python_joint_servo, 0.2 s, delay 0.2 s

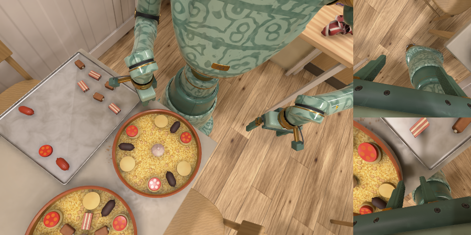R joints -16 6 -3 135 124 150 3, 243 -242 863, 1 1 -100, -85 -53 -1, 33. L joints 32 52 -59 128 87 -114 103, 301 217 890, 0 -1 -100, 0 -100 1, 110. Torso joints 401. Base. Camera 554 -181 1518, -36 10 -93, -12 98 15
right.servo_j([-0.274, 0.106, -0.044, 2.349, 2.163, 2.626, 0.054])
right.gripper.move(0.033)
left.servo_j([0.565, 0.902, -1.038, 2.239, 1.524, -1.989, 1.791])
left.gripper.move(0.110)
torso.move(0.401)
base.move(0.000, 0.000, 0.000)

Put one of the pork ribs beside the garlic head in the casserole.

right.servo_j([-0.397, -0.026, 0.366, 2.367, 2.345, 2.460, 0.096])
